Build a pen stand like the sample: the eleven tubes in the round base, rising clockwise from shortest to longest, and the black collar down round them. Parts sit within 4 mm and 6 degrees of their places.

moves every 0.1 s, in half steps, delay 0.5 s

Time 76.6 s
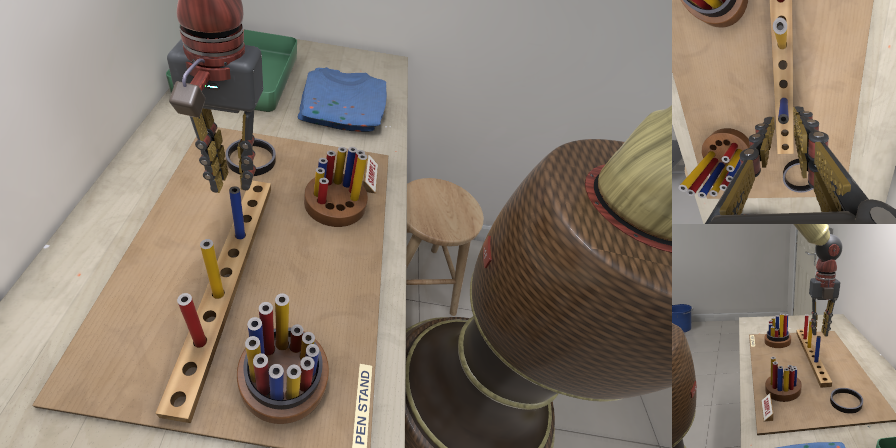C549 R473596357500600500401500512026e555461353

hold
R504512502
R504528502
R504538502
R503532500501500502484
R503520500
R503508500
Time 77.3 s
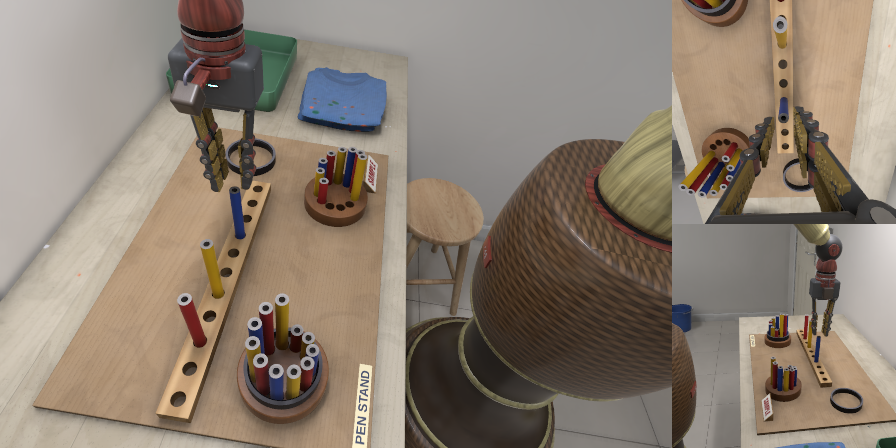C549 R473595357500600500401500512026e555461353

hold
hold
hold
hold
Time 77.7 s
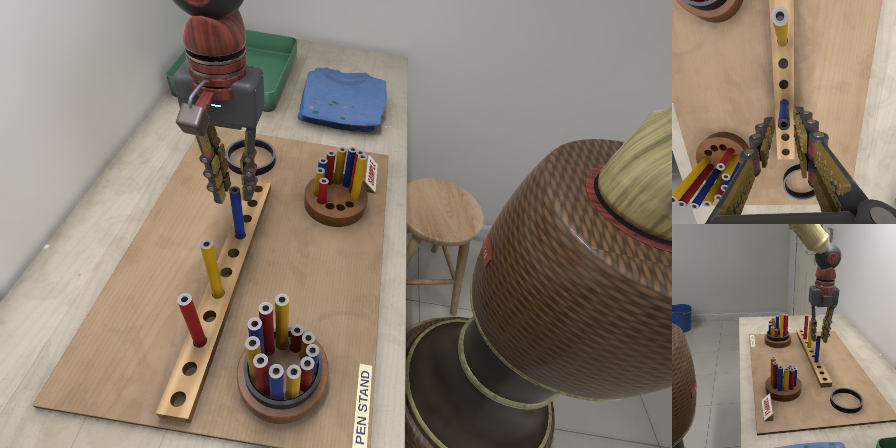C549 R473603357500600500401500512026e552464353

hold
R503484500
R504468502
R507454503498502501500
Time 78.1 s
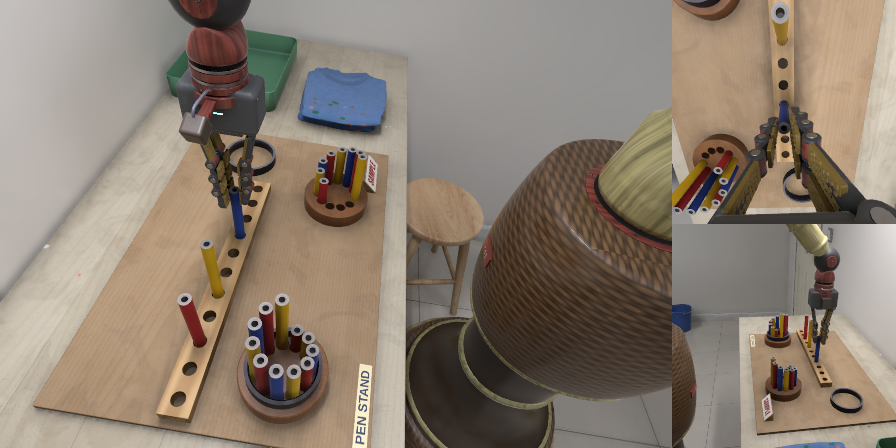C549 R473604357500600501401500512015e552465353

R515450504
R537460511499504498500
R560472519499506498500
R584488529499510498500
R596492536500512500500
